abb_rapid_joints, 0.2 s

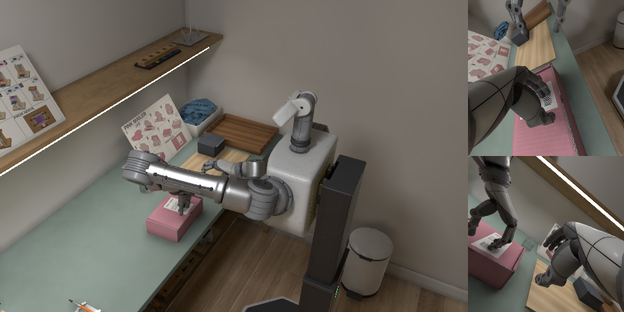R joints -1 31 -47 136 -36 -67 56, 486 -151 990, 56 4 -83, 83 6 56, 66, tips 12 10 134, 25 92 135, 7 92 135, -11 93 131. L joints 95 36 -123 94 -69 13 165, 533 8 915, -3 12 -99, -28 95 13, 42, tips 14 -22 134, 25 -80 135, 7 -81 136, -11 -80 131. Torso joints 812. Base. Camera -267 1144 2171, 36 -73 -58, -89 -46 2
T_ROB_R: MoveAbsJ [-0.5,30.9,-47.1,136.1,-35.9,-66.9,56.4], vmax, fine, tool0;
T_ROB_R: g_MoveTo 66.1;
T_ROB_R: Set_thumb [11.9,9.9,133.8];
T_ROB_R: Set_index [24.5,92.2,135.4];
T_ROB_R: Set_middle [6.7,92.3,135.3];
T_ROB_R: Set_ring [-11.3,92.8,131.5];
T_ROB_L: MoveAbsJ [95.0,35.8,-123.2,93.8,-68.7,12.5,164.6], vmax, fine, tool0;
T_ROB_L: g_MoveTo 42.4;
T_ROB_L: Set_thumb [13.9,-21.8,133.7];
T_ROB_L: Set_index [25.3,-79.8,135.1];
T_ROB_L: Set_middle [6.6,-81.0,135.6];
T_ROB_L: Set_ring [-11.5,-80.4,131.4];
Set_torso [811.6];
Set_base [0.0,0.0,0.0];

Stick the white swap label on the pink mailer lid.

T_ROB_R: MoveAbsJ [-0.4,30.8,-47.1,136.1,-36.0,-67.0,56.3], vmax, fine, tool0;
T_ROB_R: g_MoveTo 66.3;
T_ROB_R: Set_thumb [11.9,10.3,134.1];
T_ROB_R: Set_index [24.5,91.7,135.4];
T_ROB_R: Set_middle [6.6,92.2,135.3];
T_ROB_R: Set_ring [-11.2,92.6,131.5];
T_ROB_L: MoveAbsJ [96.0,36.7,-122.8,94.8,-67.9,14.0,164.3], vmax, fine, tool0;
T_ROB_L: g_MoveTo 51.7;
T_ROB_L: Set_thumb [12.9,-16.3,133.7];
T_ROB_L: Set_index [25.3,-85.3,135.2];
T_ROB_L: Set_middle [6.6,-88.0,135.6];
T_ROB_L: Set_ring [-11.5,-85.9,131.4];
Set_base [0.1,0.1,0.0];
